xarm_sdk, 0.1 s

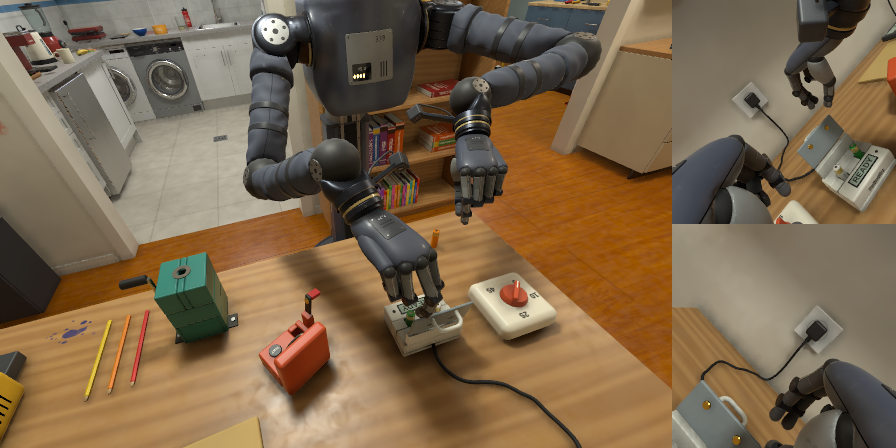R 698 -167 154, 33 8 -94, 90 29 34, 16, tips 15 32 125, 23 62 126, 7 62 126, -10 40 66, -22 39 59. L 566 -4 167, 31 -14 -94, -85 39 -34, 14, tips 15 -26 125, 15 -67 126, 7 -43 74, -10 -40 66, -21 -39 59. Camera 922 -329 513, -75 19 -63, 30 95 -7
right.set_servo_cartesian([697.7, -167.0, 154.1, 160.1, 1.4, 107.2])
right.set_gripper_position(137)
right.move_thumb(14.5, 31.8, 124.6)
right.move_index(23.3, 62.3, 126.0)
right.move_middle(6.6, 62.4, 125.8)
right.move_ring(-10.2, 40.2, 66.2)
right.move_little(-21.8, 39.3, 59.1)
left.set_servo_cartesian([566.2, -3.9, 166.8, -159.9, 0.0, -114.7])
left.set_gripper_position(125)
left.move_thumb(14.8, -26.3, 124.7)
left.move_index(15.4, -67.4, 125.9)
left.move_middle(6.6, -43.4, 73.7)
left.move_ring(-10.0, -40.3, 66.3)
left.move_little(-21.2, -39.1, 59.5)

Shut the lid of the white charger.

right.set_servo_cartesian([703.9, -170.3, 128.6, 159.6, 0.4, 105.0])
right.set_gripper_position(139)
right.move_thumb(14.5, 31.9, 124.6)
right.move_middle(6.6, 61.7, 125.8)
right.move_ring(-10.2, 40.3, 66.2)
right.move_little(-21.6, 39.2, 59.1)
left.set_servo_cartesian([566.0, -3.9, 166.9, -159.9, 0.0, -114.7])
left.set_gripper_position(123)
left.move_thumb(14.7, -26.5, 124.7)
left.move_index(15.5, -67.7, 125.8)
left.move_middle(6.6, -43.0, 73.3)
left.move_ring(-10.0, -40.4, 66.0)
left.move_little(-21.4, -39.5, 59.1)
